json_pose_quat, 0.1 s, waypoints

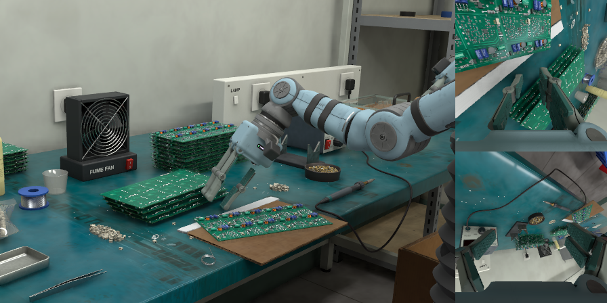R 437 -234 153, 43 53 -73, -55 79 26, 120. L 577 274 29, 28 51 -82, 39 72 58, 31. Camera -162 1078 401, 65 -72 -25, -74 -68 4
{"right": {"position": [0.437, -0.234, 0.153], "rotation": [0.296, -0.232, 0.900, 0.221], "gripper": 0.120}, "left": {"position": [0.577, 0.274, 0.029], "rotation": [0.075, 0.237, 0.923, 0.293], "gripper": 0.031}}

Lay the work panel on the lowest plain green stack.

{"left": {"position": [0.561, 0.275, 0.037]}}
